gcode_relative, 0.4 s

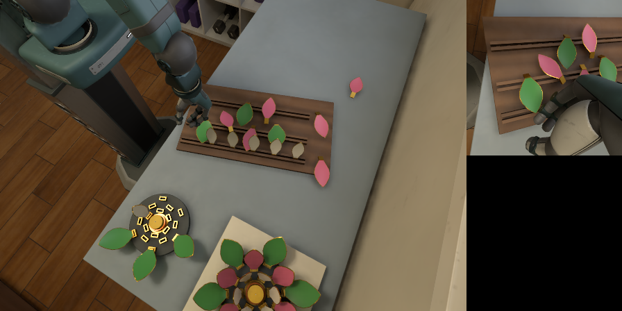R 407 -37 156, -36 -48 -80, 48 64 -60, 18, tips 15 30 124, 21 63 126, 4 64 125. Base. Camera 701 -266 710, -21 32 -92, 89 46 -4

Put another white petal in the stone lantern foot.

G91 G1 X36.0 Y30.7 Z-6.3 A-0.1 B0.0 C41.7 S18.0
